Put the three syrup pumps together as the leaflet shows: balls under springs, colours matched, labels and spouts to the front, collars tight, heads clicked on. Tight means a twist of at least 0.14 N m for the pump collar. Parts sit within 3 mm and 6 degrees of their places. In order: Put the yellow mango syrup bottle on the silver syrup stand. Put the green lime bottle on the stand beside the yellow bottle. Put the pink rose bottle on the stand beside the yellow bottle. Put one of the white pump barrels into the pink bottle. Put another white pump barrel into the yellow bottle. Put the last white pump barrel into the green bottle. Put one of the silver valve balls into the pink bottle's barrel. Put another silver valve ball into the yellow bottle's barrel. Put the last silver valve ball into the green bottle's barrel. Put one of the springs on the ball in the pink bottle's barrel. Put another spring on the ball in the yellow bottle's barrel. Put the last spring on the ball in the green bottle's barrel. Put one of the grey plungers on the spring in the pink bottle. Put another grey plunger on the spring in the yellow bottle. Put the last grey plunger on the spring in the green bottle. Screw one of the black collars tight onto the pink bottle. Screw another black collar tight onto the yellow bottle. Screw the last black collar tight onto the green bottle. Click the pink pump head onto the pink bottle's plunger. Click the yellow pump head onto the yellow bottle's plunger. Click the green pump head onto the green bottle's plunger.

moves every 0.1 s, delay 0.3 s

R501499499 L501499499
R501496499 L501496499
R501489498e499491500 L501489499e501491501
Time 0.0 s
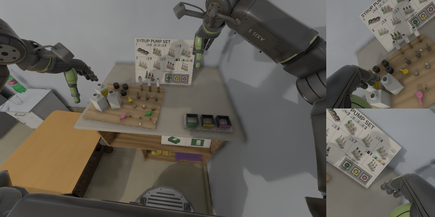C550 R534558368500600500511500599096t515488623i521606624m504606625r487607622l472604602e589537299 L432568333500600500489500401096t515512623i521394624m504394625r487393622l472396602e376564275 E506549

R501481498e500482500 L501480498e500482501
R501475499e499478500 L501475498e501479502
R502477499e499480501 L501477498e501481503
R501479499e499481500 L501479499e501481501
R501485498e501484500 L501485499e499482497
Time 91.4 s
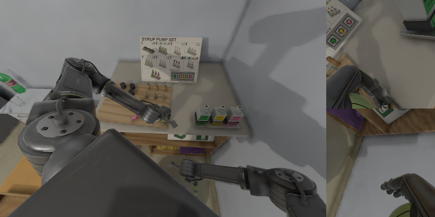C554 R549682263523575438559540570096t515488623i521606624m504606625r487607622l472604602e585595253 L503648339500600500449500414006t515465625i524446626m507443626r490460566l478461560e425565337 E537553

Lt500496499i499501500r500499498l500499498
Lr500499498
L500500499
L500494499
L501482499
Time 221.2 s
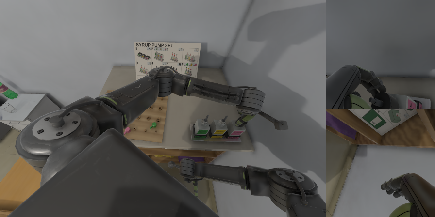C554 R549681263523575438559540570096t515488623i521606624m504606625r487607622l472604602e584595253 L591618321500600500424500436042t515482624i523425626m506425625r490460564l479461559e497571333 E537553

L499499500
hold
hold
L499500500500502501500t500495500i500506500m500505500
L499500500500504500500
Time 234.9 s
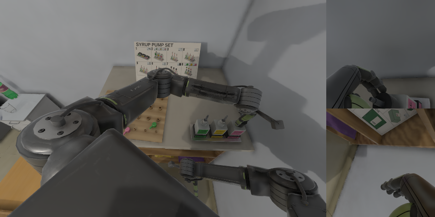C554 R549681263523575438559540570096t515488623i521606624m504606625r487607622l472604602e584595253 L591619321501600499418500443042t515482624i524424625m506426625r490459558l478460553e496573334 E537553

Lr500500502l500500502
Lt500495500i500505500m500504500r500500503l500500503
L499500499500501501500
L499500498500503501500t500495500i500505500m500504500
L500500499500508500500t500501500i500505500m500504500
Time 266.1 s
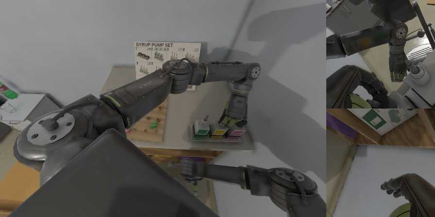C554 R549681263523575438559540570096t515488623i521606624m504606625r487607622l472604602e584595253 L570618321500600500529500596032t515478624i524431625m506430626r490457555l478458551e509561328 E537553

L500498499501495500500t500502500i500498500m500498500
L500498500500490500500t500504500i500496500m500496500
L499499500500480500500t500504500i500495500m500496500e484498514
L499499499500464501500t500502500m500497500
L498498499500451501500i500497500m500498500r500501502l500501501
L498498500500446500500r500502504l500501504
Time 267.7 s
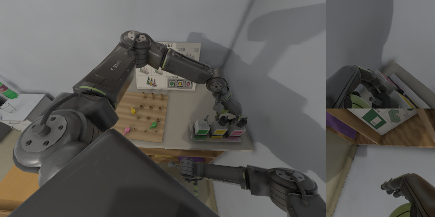C554 R549681263523575438559540570096t515488623i521606624m504606625r487607622l472604602e584595253 L570618322499600501403499524043t515482624i524424626m507425625r490460564l478460558e477546345 E537553

L501498499501457501500l500501501
L501499499500451501500
L501500499500447501500
L500500499501446501500e543510482
L500499499501446501500
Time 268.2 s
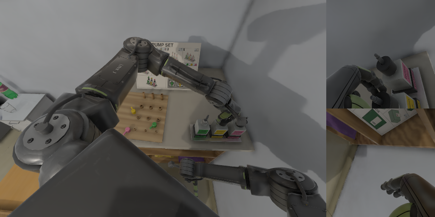C554 R549681263523575438559540570096t515488623i521606624m504606625r487607622l472604602e585595253 L570617322500600500409500458043t515482624i524424626m507424625r490460566l479460559e480552344 E537553

L500499499501445502500
L499500498500445502500e542503473
L499500498500446502500e539490473
L499498499500446502500
L499499498500445501500e529500473
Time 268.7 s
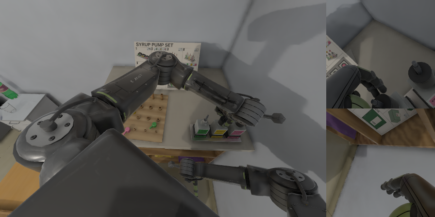C554 R549681263523575438559540570096t515488623i521606624m504606625r487607622l472604602e584595253 L571617322501600500488500401043t515482624i524424626m507424625r490460566l478461560e500560335 E537553

L499500498500446501500e526491474
L499498499500448501500e523487476
L499498499500462501500
L500498500500479500500e509497489
L499500498500487500500e506494492
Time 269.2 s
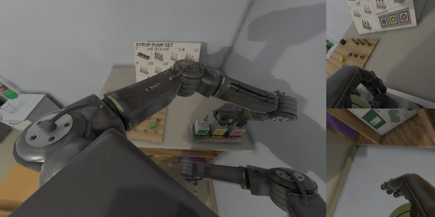C554 R549681263523575438559540570096t515488623i521606624m504606625r487607622l472604602e584595253 L570618322500600500578500438043t515482624i524424626m507424625r490460566l478461560e517557321 E537553

L498499498500489500500e509478490
Re500500500 L498500498499489500500e511472485
L499497501500490500500e509479485
L499498500500494500500
hold
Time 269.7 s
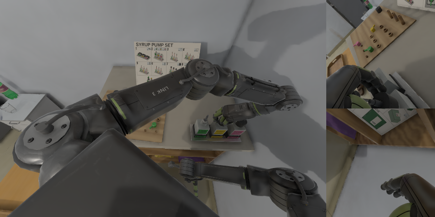C554 R549681263523575438559540570096t515488623i521606624m504606625r487607622l472604602e584595253 L570618321500600500597500477043t515482624i524424626m507424625r490460566l478461560e523551314 E537553

hold
hold
hold
L499499499500502500500t500495500i499506499m500504500
L498499499500504500500
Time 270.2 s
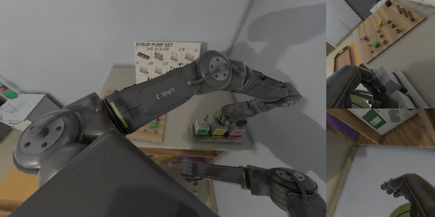C554 R549681263523575438559540570096t515488623i521606624m504606625r487607622l472604602e584595253 L570617322500600500599500489043t515482624i524424626m507424625r490460566l478461560e525545310 E537553

L498498500500508499500i500506500m500504500
L498498500500515499500t500501500i500499500m500504500e495498508
L498499500500531500500m500504500e490502515
L498500499500546500500t500499500i500501500m499500500e483505523
L499500500500553499500t501492499i500505500m500501500r500500499l501500499e476508529
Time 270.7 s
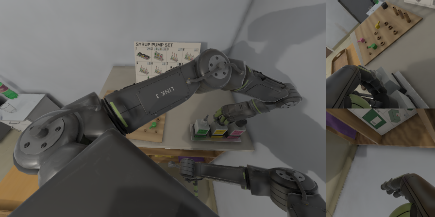C554 R549681263523575438559540570096t515488623i521606624m504606625r487607622l472604602e584595253 L570617322500600500598500482035t515479624i524429625m507428625r490460566l478461560e525544311 E537553

L499499500500554499500t501487498i499507499m500503499r500500497l501500497e474514530
L499498500500554499500t501485497i499507499m500506498e472506528
L500499500500554498500t500487497r500500497l501500497
L500499500501554498500t500486497i499508499m500508498r500500497l501500497
L499498499501554499500i499508498e466484523
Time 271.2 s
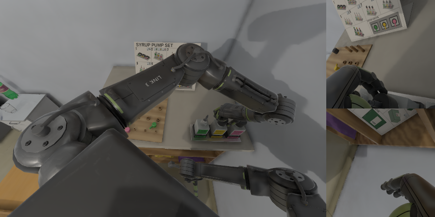C554 R549681263523575438559540570096t515488623i521606624m504606625r487607622l472604602e584595253 L570618322499600500554500416033t516478624i524430625m506429625r490460565l479461559e515548324 E537553

L499499499500554500500r500500497l500500498
L499499499499554499500t499486497r500500497l500500498e461489520
L499499499499554499500
L499498499500553499500e463491514
L500498499500546499500r500499498l500499499
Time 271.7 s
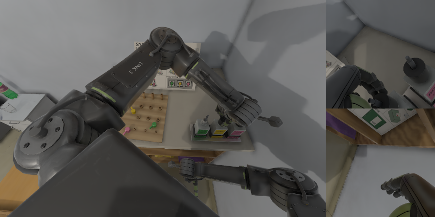C554 R549681263523575438559540570096t515488623i521606624m504606625r487607622l472604602e584595253 L570618322500600501456500410032t516477624i524431625m506430625r490460560l479461554e497542337 E537553

L500498499499538499500
L500499499499534499500e493486500
L501499499499530499500r499499499l500499499
L502498500500525499500
L501498501500523499500e496516504
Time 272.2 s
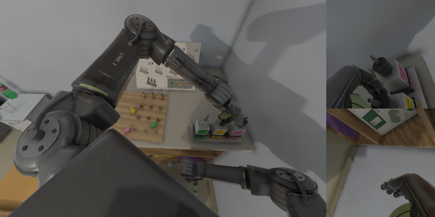C554 R549681263523575438559540570096t515488623i521606624m504606625r487607622l472604602e585595253 L570618321499600501402499480032t515477624i524431625m506430625r490459557l479460552e481537343 E537553

L500498500500523500500r500498499l500499499e490534508
L499498499500525500500e491545507
L499499500500531499500e495551503
L499499500500536499500e506551497
L499499499501541499500e519542491
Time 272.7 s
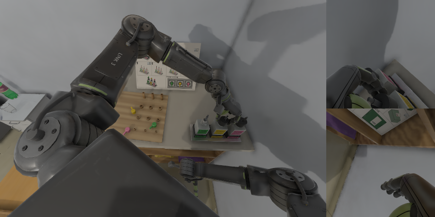C554 R549681263523575438559540570096t515488623i521606624m504606625r487607622l472604602e584595253 L570618322500600500404500529032t515477624i524431625m506430625r490458556l478459551e479540344 E537553

L500499499501548499500
L500501498501553500500
L501499498501555500500
L500499498500552500500e555494469
L500499498501542500500
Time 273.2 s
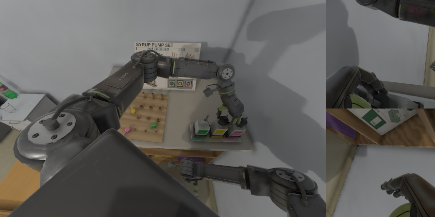C554 R549681263523575438559540570096t515488623i521606624m504606625r487607622l472604602e585595253 L570619322500600500446500584032t515477624i524431625m506430625r490457556l478458551e485562341 E537553

L500498499501529500500
L499498499501515500500
hold
hold
hold
